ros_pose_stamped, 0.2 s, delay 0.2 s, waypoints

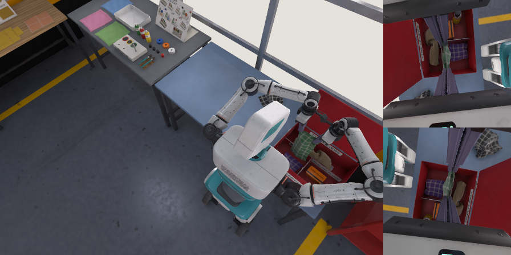R 437 -188 279, 1 20 -98, 100 -3 0, 3. L 441 -87 294, 0 -14 -99, -100 3 0, 3. Base. Camera -379 -138 1489, 30 39 -87, 69 -72 -8
right_pose: {position: {x: 0.4370, y: -0.1877, z: 0.2789}, orientation: {x: -0.712, y: -0.694, z: -0.074, w: 0.071}}
right_gripper: {position: 0.0028}
left_pose: {position: {x: 0.4412, y: -0.0874, z: 0.2942}, orientation: {x: 0.696, y: -0.715, z: 0.050, w: 0.049}}
left_gripper: {position: 0.0030}
base: {forward: 0.0000, left: 0.0000, turn_left: 0.000}

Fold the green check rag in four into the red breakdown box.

right_pose: {position: {x: 0.4259, y: -0.1830, z: 0.2563}, orientation: {x: -0.713, y: -0.694, z: -0.075, w: 0.071}}
right_gripper: {position: 0.0000}
left_pose: {position: {x: 0.4310, y: -0.0831, z: 0.2728}, orientation: {x: 0.696, y: -0.715, z: 0.051, w: 0.048}}
left_gripper: {position: 0.0059}
base: {forward: 0.0001, left: 0.0000, turn_left: -0.001}
